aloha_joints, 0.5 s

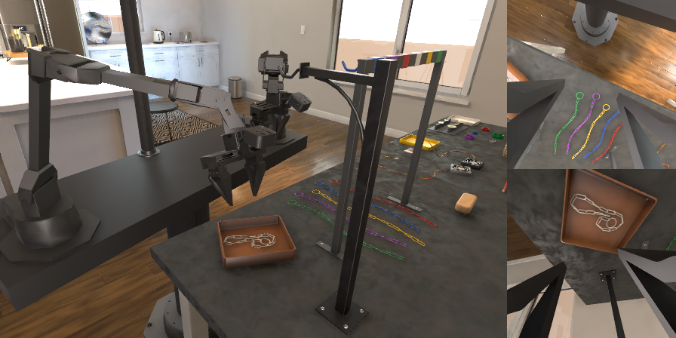R joints 39 16 86 -18 67 53, 466 -219 141, 34 -9 -94, 16 99 -4, 66. L joints 55 36 44 2 101 55, 349 41 176, -3 0 -100, 1 100 0, 66. Camera 845 -676 483, -55 72 -42, 79 62 1
[0.967, 0.627, 0.772, 0.028, 1.757, 0.957, 1.00, 0.676, 0.274, 1.501, -0.312, 1.171, 0.922, 1.00]

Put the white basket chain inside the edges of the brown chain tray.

done
